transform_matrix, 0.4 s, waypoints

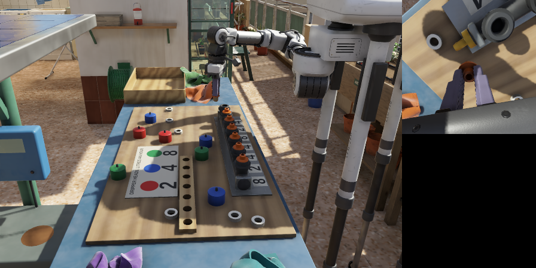R 558 -191 123, 1 -1 -100, 25 97 0, 16. Base. Camera 577 1125 548, 3 -91 -42, -100 -3 0
matrix: -0.967 0.254 0.012 0.558 0.254 0.967 -0.008 -0.191 -0.013 -0.005 -1.000 0.123; gripper: 0.016
base: 0.000 0.000 0.000

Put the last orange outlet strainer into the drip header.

matrix: -0.993 0.118 0.007 0.526 0.118 0.993 0.005 -0.127 -0.007 0.006 -1.000 0.141; gripper: 0.010
